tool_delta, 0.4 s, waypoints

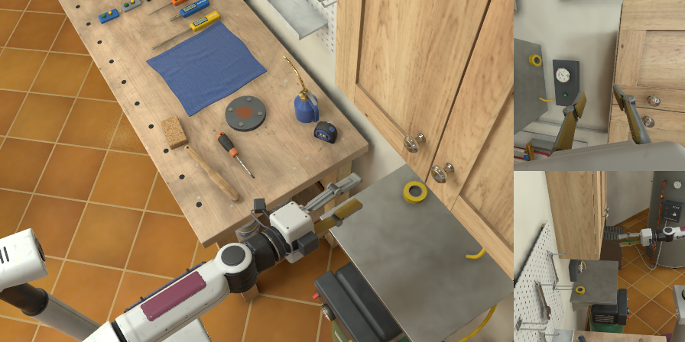R 80 960 469, 81 15 57, -3 -96 29, 62. Camera 2350, -10 87 48, 99 11 0

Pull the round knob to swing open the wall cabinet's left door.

R445637499486469531500
